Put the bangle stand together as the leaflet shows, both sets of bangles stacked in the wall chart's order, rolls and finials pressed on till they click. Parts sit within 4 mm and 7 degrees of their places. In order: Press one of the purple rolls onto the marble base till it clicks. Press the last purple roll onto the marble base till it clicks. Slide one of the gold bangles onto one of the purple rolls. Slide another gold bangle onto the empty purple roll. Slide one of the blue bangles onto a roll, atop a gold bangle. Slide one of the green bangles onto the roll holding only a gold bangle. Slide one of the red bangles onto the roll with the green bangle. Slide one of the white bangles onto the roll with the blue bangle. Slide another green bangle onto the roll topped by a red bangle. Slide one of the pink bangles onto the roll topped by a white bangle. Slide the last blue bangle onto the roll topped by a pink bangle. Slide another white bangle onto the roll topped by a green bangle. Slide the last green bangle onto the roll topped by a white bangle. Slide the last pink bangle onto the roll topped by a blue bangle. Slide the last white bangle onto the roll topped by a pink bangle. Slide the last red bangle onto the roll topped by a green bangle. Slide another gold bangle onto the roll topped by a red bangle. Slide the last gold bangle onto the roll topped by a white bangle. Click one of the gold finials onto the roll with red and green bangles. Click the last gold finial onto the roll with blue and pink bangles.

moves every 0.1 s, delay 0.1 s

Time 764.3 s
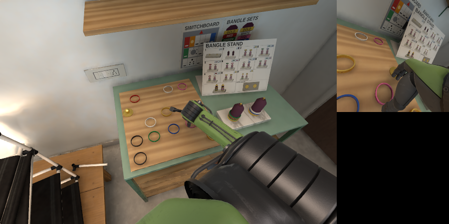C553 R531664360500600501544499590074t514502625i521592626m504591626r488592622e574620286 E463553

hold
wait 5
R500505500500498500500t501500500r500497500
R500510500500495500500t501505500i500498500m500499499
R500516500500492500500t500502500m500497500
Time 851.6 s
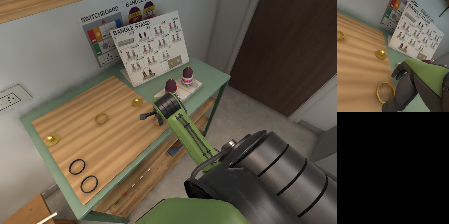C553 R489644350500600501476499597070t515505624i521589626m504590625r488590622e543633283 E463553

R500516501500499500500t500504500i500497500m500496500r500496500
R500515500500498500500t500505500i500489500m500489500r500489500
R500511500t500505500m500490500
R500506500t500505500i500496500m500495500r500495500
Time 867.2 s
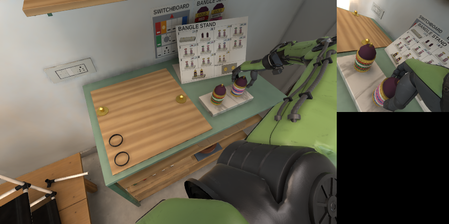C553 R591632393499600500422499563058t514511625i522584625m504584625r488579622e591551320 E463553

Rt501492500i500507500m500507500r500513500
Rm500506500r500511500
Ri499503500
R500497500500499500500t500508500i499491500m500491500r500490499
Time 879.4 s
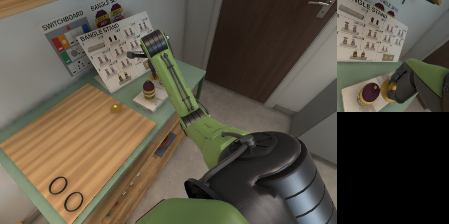C553 R485613386500600500496500600011t515533624i521560625m504559625r488555622e523611319 E463553

R487501496501494500500
R487502496501494500500
R487503497500495500500
R489505498500496500500
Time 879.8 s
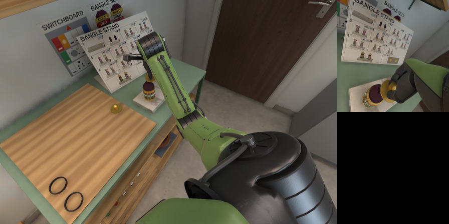C553 R480613385500600500488500599012t515532624i520560625m504559625r488555622e520612318 E463553

R492506498500497500500
R496507498500498500500
R498508499
R500509500
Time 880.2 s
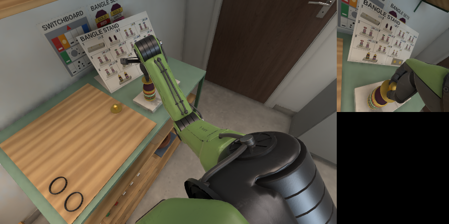C553 R476616384500600500483500599012t515532624i520560625m504559625r488555622e518613316 E463553

R500509500t501511497i500491497m500498499
R500508500
R500508499
R500512499t502512496i499490496m500496498
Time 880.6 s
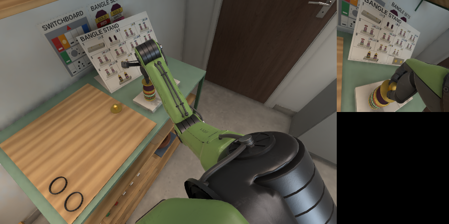C553 R476619384499600501483499598012t515532624i521560625m504559625r488555622e519615315 E463553

R500514500t502513496
R501514500t502516495
R501513500i500490497
R501509501
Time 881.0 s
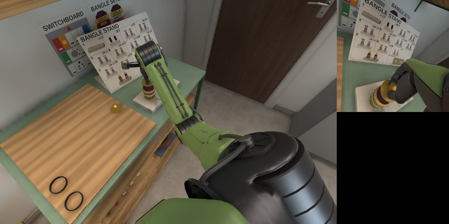C553 R475619385499600501483498598012t514533624i521560625m504560625r488555622e519615316 E463553

R501504501
R501499500
R500494500
R500493500
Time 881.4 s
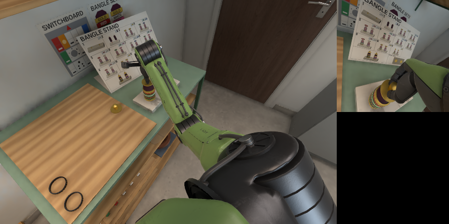C553 R476619384500600500483500599011t514533624i521560625m504560625r488555622e519615315 E463553

hold
Rt502515495m500495498
hold
R500495500t501511496i499492497m500496498
R500497500t500504499i500498499m500499499
R500500499t500499500i500501500m500501500r500501500
R500501499t500499500i500503500m500503500r500503500
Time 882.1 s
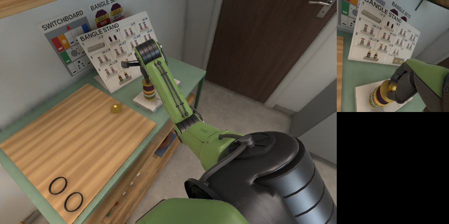C553 R476619384500600500483500599013t514532624i521560625m504559625r488555622e519615315 E463553

Rt500498500i500504500m500504500r500504500
Rt500497500i500504500m500505500r500505500
Rt500488500i500511500m500512500r500515500
Rt501489500i500510500r500513500
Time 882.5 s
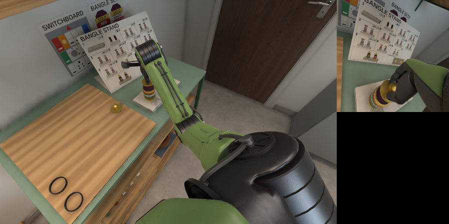C553 R476619384500600501483499599020t514529624i521565625m504564625r488559622e519615315 E463553

Rr500511500
Rr500506500
hold
R500501499
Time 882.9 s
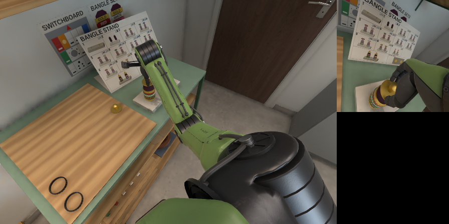C553 R476619384500600500483500599040t515519624i522574625m504574625r488574622e519615315 E463553

Rm501501500
hold
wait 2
R500492500t500501500i499500500
R499482500
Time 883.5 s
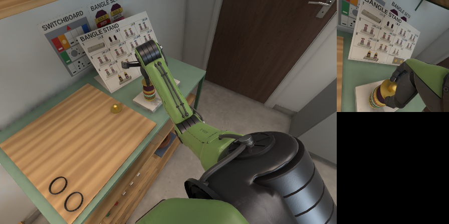C553 R476619384500600500483500599041t515518624i522574625m504575625r488575622e519615315 E463553

R492472499500497500500
R483469497501494501500
R470480495501489501500
R460497492501484501500
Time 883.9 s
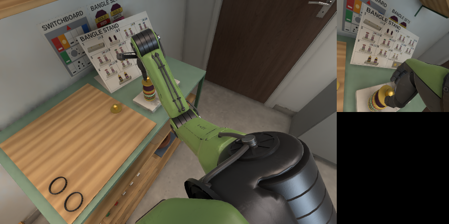C553 R473609383499600501479499598041t515519624i521575625m505575625r488575622e514610318 E463553

R457514489500483500500
R459525486500484500500
R461531484500485500500
R463533483499485500500
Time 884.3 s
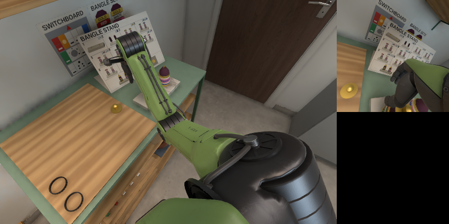C553 R456613379499600501456499590041t515519624i521575625m505575625r488575622e503611313 E463553

R464534482499486500500
R466535483500487500500
R472535485500489500500
R478533487500491500500
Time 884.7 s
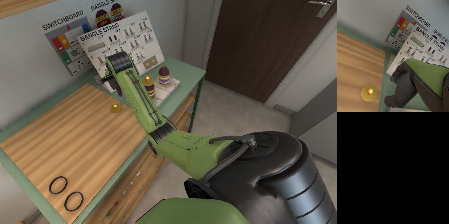C553 R441628372500600500438500579041t515519624i521575625m505575625r488575622e497615304 E463553

R487527492
R494519497
R498509499
hold
